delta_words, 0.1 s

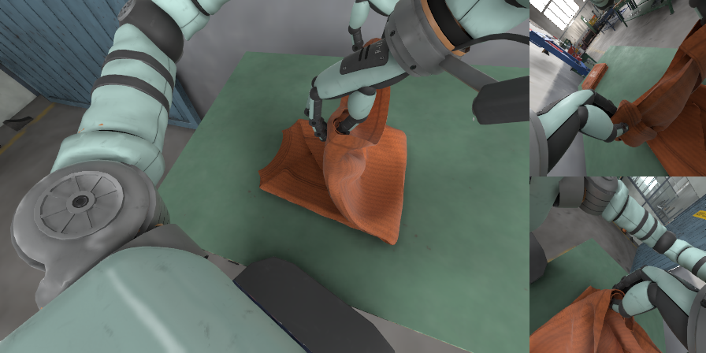R 61 217 186, 1 100 0, -91 1 41, 1, tips 14 34 103, 19 47 105, 4 49 104. L 143 219 354, 0 100 0, -91 0 41, 3, tips 13 -34 103, 17 -49 105, 4 -49 105. Base. Head 38 50. Camera 467, -12 86 49, 99 14 0

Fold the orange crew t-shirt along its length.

R left 1 down 1 away 1 close 1t501518492i497488495m500494498 L left 1 down 2 away 1 tipright 1 close 3t502483493i500513495m500506497 B500500500
